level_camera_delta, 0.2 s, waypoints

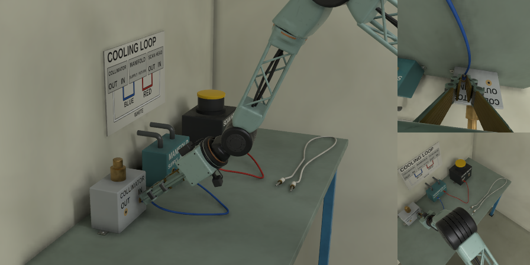R -133 718 1571, -72 63 28, -35 0 -94, 13. Base. Camera 787, 0 32 95, 100 -1 0

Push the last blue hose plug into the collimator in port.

R500500500500499500487 B500500500
